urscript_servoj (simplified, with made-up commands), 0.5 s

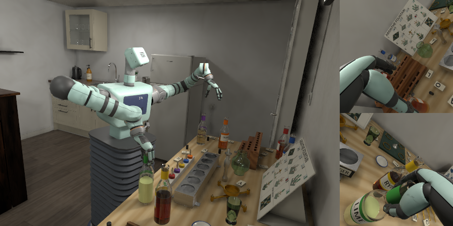R joints 108 83 -109 129 -143 70 -108, 467 -261 1013, 0 0 -100, 99 -17 0, 21, tips 13 21 104, 18 56 105, 3 54 105. L joints -17 93 58 117 128 -105 59, 361 429 1198, 0 0 -100, -100 0 0, 81, tips 13 10 103, 18 -89 104, 3 -89 105. Torso joints 268. Base. Camera 1060 -855 1448, -61 75 -25, 76 65 6
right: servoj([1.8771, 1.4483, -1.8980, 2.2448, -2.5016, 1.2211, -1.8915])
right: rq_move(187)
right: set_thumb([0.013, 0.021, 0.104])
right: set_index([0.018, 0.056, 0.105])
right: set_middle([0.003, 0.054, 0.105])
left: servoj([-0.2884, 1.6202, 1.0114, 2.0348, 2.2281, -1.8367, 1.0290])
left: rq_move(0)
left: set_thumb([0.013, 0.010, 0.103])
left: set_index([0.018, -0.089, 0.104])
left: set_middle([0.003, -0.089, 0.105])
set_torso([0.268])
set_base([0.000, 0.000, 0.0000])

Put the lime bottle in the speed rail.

right: servoj([1.9969, 1.3731, -1.8005, 2.1391, -2.2417, 1.1693, -2.1632])
right: rq_move(236)
right: set_thumb([0.014, 0.039, 0.099])
right: set_index([0.017, 0.042, 0.101])
right: set_middle([0.004, 0.049, 0.103])
left: servoj([-0.2886, 1.6187, 1.0104, 2.0347, 2.2270, -1.8359, 1.0275])
set_base([0.000, 0.000, 0.0001])
